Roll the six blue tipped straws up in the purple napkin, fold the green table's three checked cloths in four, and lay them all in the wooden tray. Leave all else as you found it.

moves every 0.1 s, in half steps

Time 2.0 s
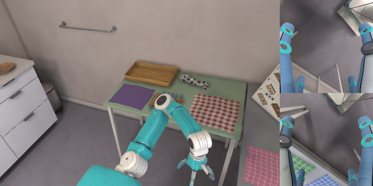C539 R517737302500600500542499591126t500427623i572500623m500572623r428500623e491700236 L541717375501600500458500409126t500573623i573500623m500427623r427500623e517678443

R499498502 L499498502
R501496498500496500500
R505496494497492500500e498488499
R511494489496486499500e497476498
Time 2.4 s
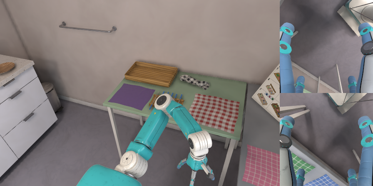C539 R518736301500600499538501592126t500427623i572500623m500572623r428500623e491699236 L541717375501600500458500409126t500573623i573500623m500427623r427500623e517678443

R517494485494478498500e492464497
R519492482491472498500e492462497
R523490480491470498500e496474502
R524492478491468498500e499486504
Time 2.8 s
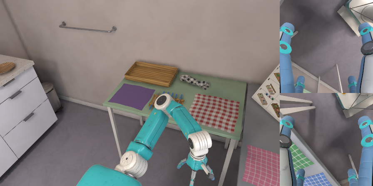C539 R523735297502600493518506598126t500427623i572500623m500572623r428500623e489692236 L541718375501600500458500409126t500573623i573500623m500427623r427500623e517678443

R526492477491468498500e499490502
R524490478491468498500e498482503 L498496499
R524490478491468498500e496474505
R524492478490468497500e494478501
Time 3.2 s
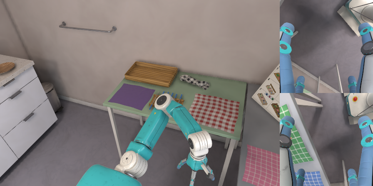C539 R528734292505599487493513599126t500427623i572500623m500572623r428500623e489688236 L541717375501600500458500409126t500573623i573500623m500427623r427500623e517678443

R524492478490468497500e497490500
R524492478491468498500e497492498
R524492478491468498500e498494499
R524490478491466498500
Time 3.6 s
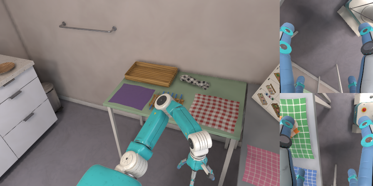C539 R533733287510598483472519594126t500427623i572500623m500572623r428500623e488686236 L541717375501600500458500409126t500573623i573500623m500427623r427500623e517678443

R523492477490468500500
R523492477488468499500
R524492478490468497500
R524492478491468498500
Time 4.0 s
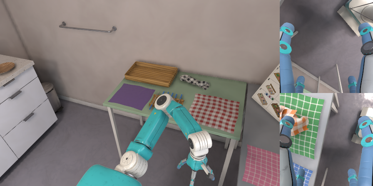C539 R540731282516596478448527581126t500427623i572500623m500572623r428500623e488686235 L541717375501600500458500409126t500573623i573500623m500427623r427500623e517678443

R524492478491468498500
R524492478491468498500
R523490477491468498500
R523492477491468498500
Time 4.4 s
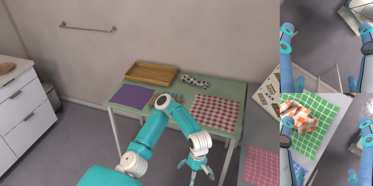C539 R545730277522595477432532566126t500427623i572500623m500572623r428500623e487686234 L541717375501600500458500409126t500573623i573500623m500427623r427500623e517678443

R524492478491468498500
R524492478491468498500
R523490477490468497500
R523492477490468497500
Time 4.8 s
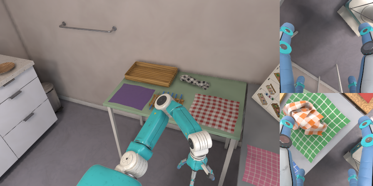C539 R551729271530592476417538542126t500427623i572500623m500572623r428500623e486686231 L541717375501600500458500409126t500573623i573500623m500427623r427500623e517678443

R524492478491468498500
R523492477491468498500
R523492477491468498500
R523492477490468500500
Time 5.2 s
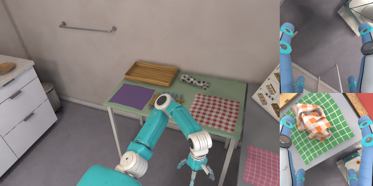C539 R557728266536591478410540518126t500427623i572500623m500572623r428500623e485686228 L541717375501600500458500409126t500573623i573500623m500427623r427500623e517678443

R524492478491468498500e494498488
R524492478491468498500e493498487
R523490477491468498500e494500488
R523492477490468497500
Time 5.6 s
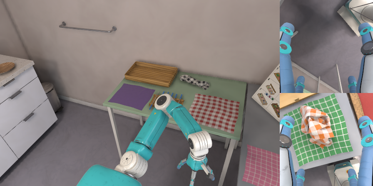C539 R563726261542589481409542492126t500427623i572500623m500572623r428500623e484686226 L541718375501600500458500409126t500573623i573500623m500427623r427500623e517678443

R526492477490468497500
R523490477491468498500
R520492480493472499500
R517494485494478498500
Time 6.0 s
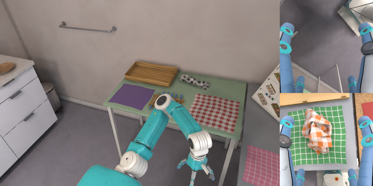C539 R568725256547587486414541470126t500427623i572500623m500572623r428500623e483687224 L541717375501600500458500409126t500573623i573500623m500427623r427500623e517678443

R513494490496482499500
R505494494497490500500
R501496498498496499500
hold
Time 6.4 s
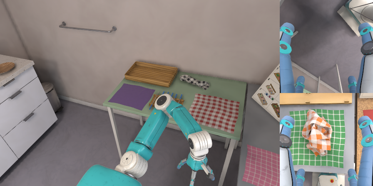C539 R569725255548587487417541463126t500427623i572500623m500572623r428500623e483687223 L541717375501600500458500409126t500573623i573500623m500427623r427500623e517678443

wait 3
R497496500
R496494502
hold
hold
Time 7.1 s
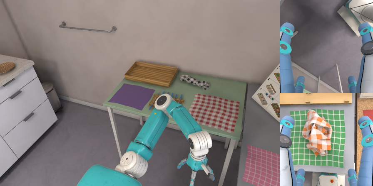C539 R569724255548587487417541463126t500427623i572500623m500572623r428500623e482687223 L541717375501600500458500409126t500573623i573500623m500427623r427500623e517678443

hold
Ri502500499r498500499
Ri509500496r491500496
Ri512500494r488500494
Ri520500487r480500487
hold
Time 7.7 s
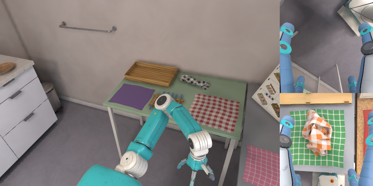C539 R569724255548587487417541463126t500427623i588500615m500572623r412500615e482687223 L541717375501600500458500409126t500573623i573500623m500427623r427500623e517678443

Ri511500492r489500492
Ri505500496r495500496
Ri502500498r498500498
Rt500501500m500499500
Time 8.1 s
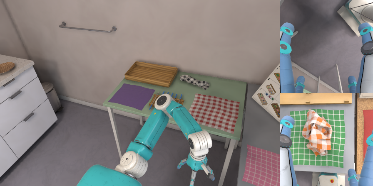C539 R569724255548587487417541463126t500427623i595500610m500572623r405500610e482687223 L541717375501600500458500409126t500573623i573500623m500427623r427500623e517678443

R497500500t500509500m500491500
R496504499503502500500t500512500m500488500
R496508499506502499500t500511500m500489500
R494512501506502499500t500508499m500490499
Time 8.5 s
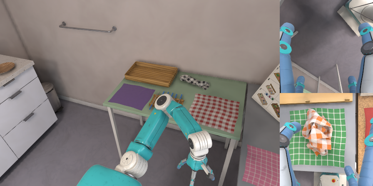C539 R569726255549587489416542465106t500440623i592500612m500560624r408500612e482688222 L541717375501600500458500409126t500573623i573500623m500427623r427500623e517678443

R492516501507504498500t500506500m500489500
R490520500507504498500t500505500m500489500
R490522500507504498500t500506500m500488500
R493522499508504496500t500507500m500489500
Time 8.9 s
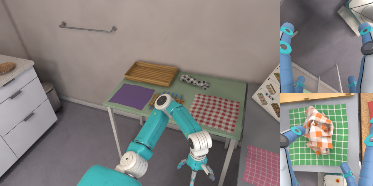C539 R567731255550586492416546470085t500448623i592500612m500546623r408500612e481691219 L541717375501600500458500409126t500573623i573500623m500427623r427500623e517678443

R492522501508504496500t500508500m500488500
R490520500507504498500t500508500m500488500
R491520498507504498500t500508500m500488500
R491522498510504497500t500508500m500494500
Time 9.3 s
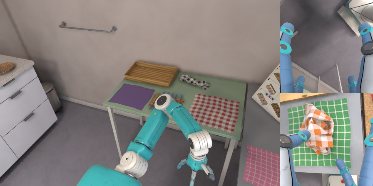C539 R565736255552585495416549475061t500458623i592500612m500533623r408500612e479695215 L541717375501600500458500409126t500573623i573500623m500427623r427500623e517678443

R492522501510504497500t500512500m500494500
R492522501507504498500t500512500e493510487
R492520501507504498500t500504499m500492498
R490522500507506498500t500514495i502500499m500477490r498500499
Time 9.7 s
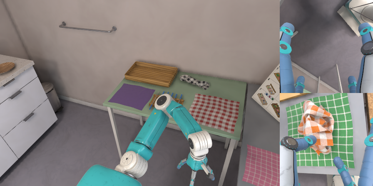C539 R564742255553585499417552481043t500469623i592500612m500525622r408500612e478698212 L541717375501600500458500409126t500573623i573500623m500427623r427500623e517678443

R490522500508504496500t500505499i504500497m500494498r496500497
R490522500508504496500t500512496i501500499m500488495r499500499
R490520500510504497500t500496503i502500498m500512505r498500498
R492520501508504499500i502500498m500512504r498500498
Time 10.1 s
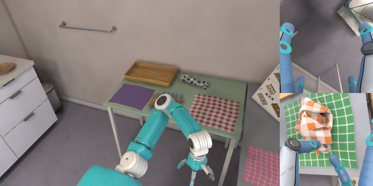C539 R562747255555583503417555488030t500476622i593500611m500519621r407500611e476702209 L541717375501600500458500409126t500573623i573500623m500427623r427500623e517678443

R493520499507504498500t500494503
R493518499507504498500
R493516499507502498500
R496510499504502498500i503500497r497500497
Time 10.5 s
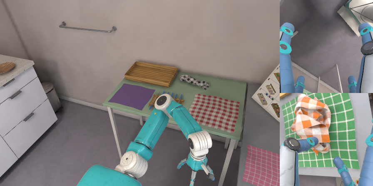C539 R561751255557582505418557492042t500472624i594500611m500528623r406500611e474705207 L541717375501600500458500409126t500573623i573500623m500427623r427500623e517678443

R497504500
Ri503500497r497500497
hold
hold
R497500500501500498500
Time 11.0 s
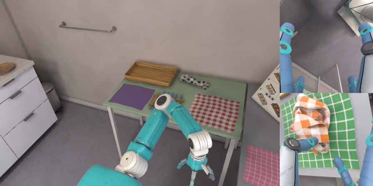C539 R561752255557582505418557493042t500472624i594500611m500528623r406500611e474706206 L541717375501600500458500409126t500573623i573500623m500427623r427500623e517678443

R497502500501500496500
R500502500499498494500
R500504500501498493500
R500506500502498491500
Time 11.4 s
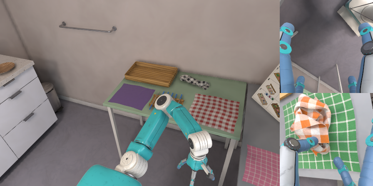C539 R561753255560580506420560492042t500472624i594500611m500528623r406500611e473707205 L541717375501600500458500409126t500573623i573500623m500427623r427500623e517678443

R500508500502496491500
R499508502502496491500
R499508502502498491500
R498508499501498493500
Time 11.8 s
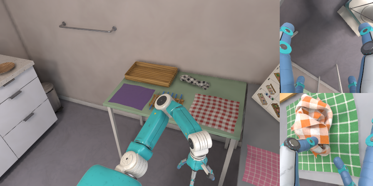C539 R561756255565576508425565491042t500472624i594500611m500528623r406500611e471710204 L541717375501600500458500409126t500573623i573500623m500427623r427500623e517678443

R498508499502496491500
R500508500500496490500
R500508500502498491500
R499508502502498491500
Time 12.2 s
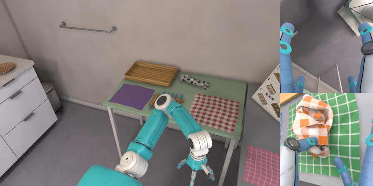C539 R562758255570571511430571490042t500472624i594500611m500528623r406500611e470713202 L541717375501600500458500409126t500573623i573500623m500427623r427500623e517678443

R499506502502498491500
R500508500502498491500
R502506501500496490500
R504506501501496493500
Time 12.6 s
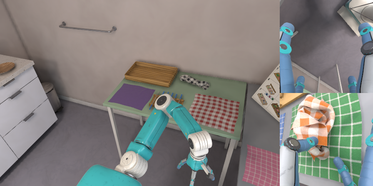C539 R562760255574566513435575489042t500472624i594500611m500528623r406500611e468717201 L541717375501600500458500409126t500573623i573500623m500427623r427500623e517678443

R507506501501498496500
R513504503501500496500
R519500505500500497500
R524498506
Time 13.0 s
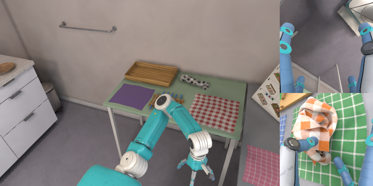C539 R565761255576564513437577489042t500472624i594500611m500528623r406500611e469718202 L541717375501600500458500409126t500573623i573500623m500427623r427500623e517678443

R524498506
R522498504
R519498505
R515498504
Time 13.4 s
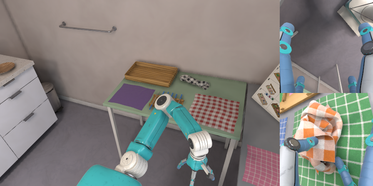C539 R570761256576564513437577489042t500472624i594500611m500528623r406500611e473718205 L541717375501600500458500409126t500573623i573500623m500427623r427500623e517678443

R510498503
hold
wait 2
R500496500t500506499i503500498m500496500r497500498
hold
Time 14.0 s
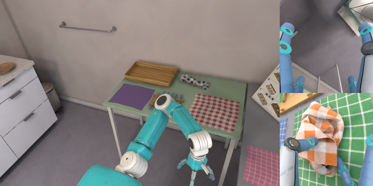C539 R572762257576564513437577489042t500473623i594500611m500528623r406500611e474718207 L541717375501600500458500409126t500573623i573500623m500427623r427500623e517678443

Rt500505500m500496500
Rt500504500m500496500
Rt500504500m500496500
Rt500505500m500496500
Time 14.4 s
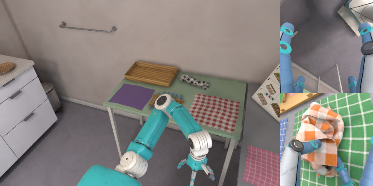C539 R572761256576564513437577489030t500479623i596500609m500523623r404500609e474718207 L541717375501600500458500409126t500573623i573500623m500427623r427500623e517678443

Rt500504500m500496500
Rt500505500m500496500
Rt500505500m500495500
Rt500505500m500495500
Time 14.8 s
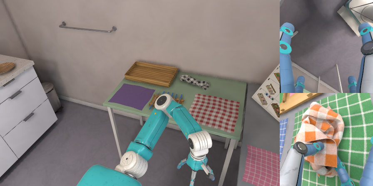C539 R572761257576564513437577489018t500486623i596500608m500518623r404500608e474718207 L541717375501600500458500409126t500573623i573500623m500427623r427500623e517678443

Rt500505500m500495500
Rt500505500m500495500
Rt500505500m500495500
Rt500505500m500495500
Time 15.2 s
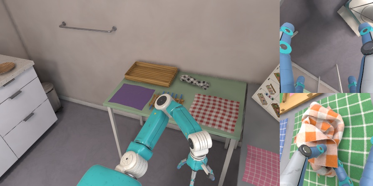C539 R572761257576564513437577489008t500491623i596500608m500513623r404500608e474718207 L541717375501600500458500409126t500573623i573500623m500427623r427500623e517678443

Rt500505500m500495500
Rt500505500m500494500
Rt500505500m500494500
Rt500505499m500492501
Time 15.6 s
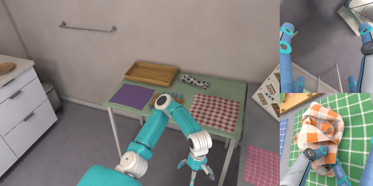C539 R572761257576564513437577489000t500496624i596500608m500509624r404500608e474718207 L541717375501600500458500409126t500573623i573500623m500427623r427500623e517678443

Rm500490500
Rt500510495m500483494
Rt500523484i496500503m500467473r504500503
Rt500534471i495500504m500455452r505500504
